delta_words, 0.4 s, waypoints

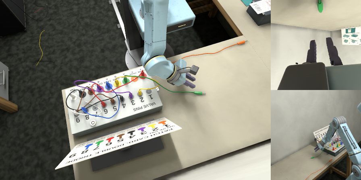R 185 675 326, 79 57 -20, 17 11 98, 23. Camera 780, -6 91 42, 100 7 0

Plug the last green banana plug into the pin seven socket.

R right 25 down 55 near 6 tipaway 6 cw 1 tipright 2
